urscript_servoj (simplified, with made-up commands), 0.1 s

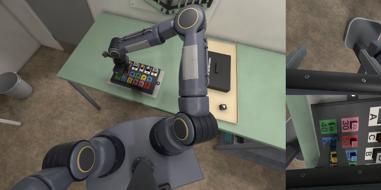R joints 2 62 38 92 -62 62 10, 470 -13 79, -1 0 -100, 83 -56 0, 11. L joints -7 -30 -33 106 -34 91 -20, 172 461 356, 0 0 -100, 10 -99 0, 110. Torso joints 575. Base. Head -15 66. Camera 29 -14 745, 39 -11 -91, -26 -97 0
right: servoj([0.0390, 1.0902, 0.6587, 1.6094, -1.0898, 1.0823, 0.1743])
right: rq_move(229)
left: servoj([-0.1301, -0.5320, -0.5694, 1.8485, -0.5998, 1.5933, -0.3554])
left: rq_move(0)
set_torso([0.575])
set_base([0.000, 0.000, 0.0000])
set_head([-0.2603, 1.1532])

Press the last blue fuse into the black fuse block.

right: servoj([0.0389, 1.0999, 0.6505, 1.6098, -1.0979, 1.0714, 0.1785])
right: rq_move(255)
set_base([0.000, 0.000, -0.0001])
